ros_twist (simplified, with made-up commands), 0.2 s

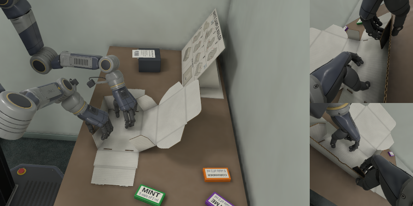R 449 -79 51, 1 0 -100, 99 10 1, 21, tips 15 27 124, 21 62 124, 4 64 125, -12 60 122, -28 62 109. L 524 37 16, 1 0 -100, -65 76 -1, 61, tips 17 -6 124, 24 -82 125, 7 -82 125, -10 -40 65, -21 -39 58. Base. Camera 667 -942 895, -2 78 -62, 100 5 4

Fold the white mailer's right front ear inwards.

right_twist: {linear: {x: 0.001, y: 0.003, z: -0.001}, angular: {x: 0.00, y: 0.00, z: 0.00}}
right_gripper: {position: 0.017}
right_thumb: {thumb_x: -0.001, thumb_y: 0.006, thumb_z: 0.002}
right_index: {index_x: 0.000, index_y: -0.005, index_z: 0.002}
right_middle: {middle_x: 0.000, middle_y: -0.007, middle_z: 0.000}
right_ring: {ring_x: 0.000, ring_y: -0.006, ring_z: 0.000}
right_little: {little_x: 0.000, little_y: -0.006, little_z: 0.000}
left_twist: {linear: {x: 0.000, y: 0.000, z: 0.000}, angular: {x: 0.00, y: 0.00, z: 0.00}}
left_gripper: {position: 0.058}
left_thumb: {thumb_x: 0.000, thumb_y: 0.000, thumb_z: 0.000}
left_index: {index_x: 0.000, index_y: 0.000, index_z: 0.000}
left_middle: {middle_x: 0.000, middle_y: 0.000, middle_z: 0.000}
left_ring: {ring_x: 0.000, ring_y: 0.000, ring_z: 0.000}
left_little: {little_x: 0.000, little_y: 0.000, little_z: 0.000}
cmd_vel: {linear: {x: 0.000, y: 0.000}, angular: {z: 0.00}}
